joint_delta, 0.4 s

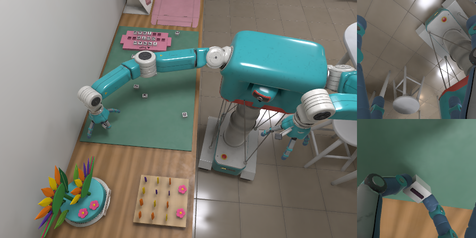R joints 53 83 -37 48 -95 96 92, 433 -708 66, 1 1 -100, 43 90 1, 22, tips 0 -16 123, 90 0 113, 0 19 123, -90 0 113. L joints 124 38 -78 83 -58 97 -16, 417 34 271, 0 0 -100, 0 -100 0, 126, tips 0 73 123, 73 0 123, 0 -73 123, -73 0 123. Torso joints 337. Base. Camera 845 -263 983, -50 -11 -86, -24 97 2

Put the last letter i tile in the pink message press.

R532504496491490526497485t500502499i501500500m500497499r499500500 B500500500
